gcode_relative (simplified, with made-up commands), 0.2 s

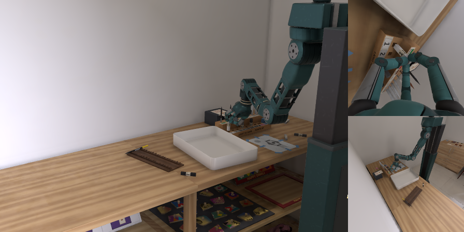R 609 -87 96, 71 5 -70, 70 6 71, 3, tips 0 -4 147, 12 7 151, -11 6 151. Base. Camera -958 1201 747, 82 -49 -30, -51 -86 0

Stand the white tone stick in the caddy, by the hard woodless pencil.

G91 G1 X0.1 Y-0.2 Z-1.8 A-0.2 B0.1 C-1.0 S0.0
